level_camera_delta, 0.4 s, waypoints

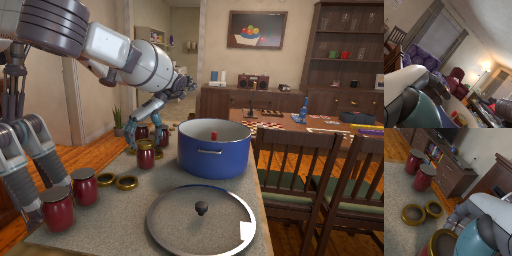R -164 327 796, 0 100 -1, -90 -1 -44, 64, tips 22 14 153, 33 99 154, 9 98 154. L -55 179 1203, -16 25 -95, -96 16 21, 84, tips 21 -5 153, 33 -111 155, 9 -110 154. Base. Camera 442, 1 32 95, 100 -4 0

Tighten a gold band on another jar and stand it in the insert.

R500503503500595499485t502534494i498483498m499483496 L500499499500500500499t500500500i500500500m500500500 B500500500
